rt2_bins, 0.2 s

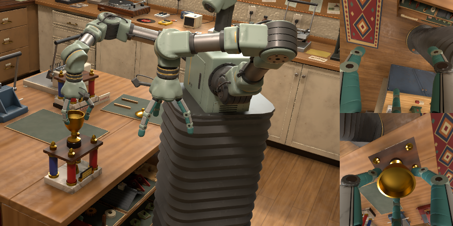R 543 -82 276, 0 0 -100, 99 -11 0, 74, tips 0 -45 146, 40 23 146, -38 23 146. L 327 365 455, 0 0 -100, 0 -100 0, 142, tips 0 82 147, 71 -41 147, -71 -41 147. Base. Camera 664 1471 1019, -28 -87 -41, -96 27 9

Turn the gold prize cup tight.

0 128 128 127 129 129 44 148 128 128 128 128 128 128 128 128 128 128 128 128 128 128 128 0 128 128 128 128 128 128 128 128 128 128 128 128
